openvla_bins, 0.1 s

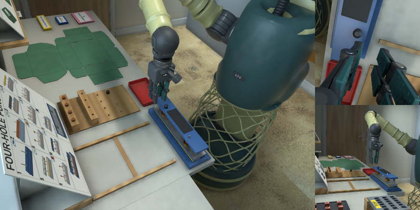R 0 -38 912, -11 71 70, -86 29 -42, 25. Base. Camera 756, 11 -70 -70

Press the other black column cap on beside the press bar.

111 123 136 128 128 128 57 128 128 128
